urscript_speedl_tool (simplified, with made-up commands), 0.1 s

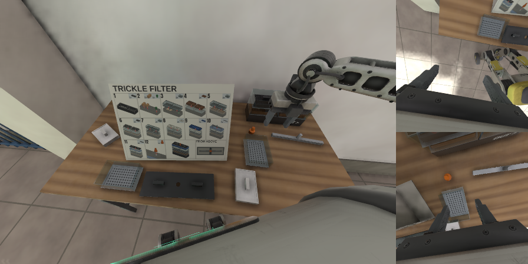R 291 366 328, 0 100 1, 99 0 -13, 60. L -434 211 37, 0 100 0, 99 0 -15, 104. Base. Head -15 52. Camera 512, 0 79 62, 100 0 0

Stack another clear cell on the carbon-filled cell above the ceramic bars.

right: speedl(in_tool([-0.120, -0.095, 0.073, 0.00, 0.00, 0.00]), a=5)
right: rq_move(116)
left: speedl(in_tool([0.000, 0.000, 0.000, 0.00, 0.00, 0.00]), a=5)
left: rq_move(13)
set_base([0.000, 0.000, 0.00])
set_head([0.00, 0.00])
